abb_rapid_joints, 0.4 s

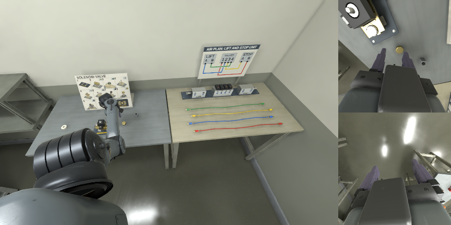R joints -30 98 12 120 -71 -3 122, 330 -457 262, 0 0 -100, 0 -100 0, 94. L joints 1 23 83 70 29 -93 14, 57 762 95, 0 0 -100, 81 58 0, 47. Torso joints 632. Base. Head 66 52. Camera 191 69 899, 25 57 -78, 91 -41 0
T_ROB_R: MoveAbsJ [-30.5,97.7,12.2,120.0,-70.7,-3.3,122.3], vmax, fine, tool0;
T_ROB_R: g_MoveTo 94.0;
T_ROB_L: MoveAbsJ [1.5,23.0,82.6,70.0,28.8,-93.3,13.5], vmax, fine, tool0;
T_ROB_L: g_MoveTo 47.4;
Set_torso [632.2];
Set_base [0.0,0.0,0.0];
Set_head [66.0,51.7];

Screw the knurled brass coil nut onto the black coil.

T_ROB_R: MoveAbsJ [-30.4,97.5,12.2,120.0,-70.8,-3.4,122.2], vmax, fine, tool0;
T_ROB_L: MoveAbsJ [6.2,23.7,80.5,62.4,35.0,-85.9,23.8], vmax, fine, tool0;
